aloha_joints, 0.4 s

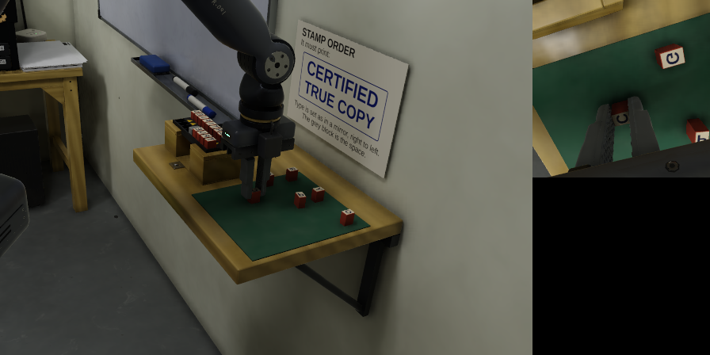R joints 59 51 84 0 45 -96, 305 -413 855, 0 0 -100, 60 -80 0, 17. Torso joints 528. Base. Camera -500 -464 1304, 88 3 -47, 9 -99 9
[1.035, 0.885, 1.468, -0.004, 0.790, -1.673, 0.15, 0.528, 0.000, 0.000, 0.000]

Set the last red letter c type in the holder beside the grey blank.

[1.027, 0.835, 1.469, -0.004, 0.839, -1.666, 0.00, 0.528, 0.000, 0.000, 0.000]
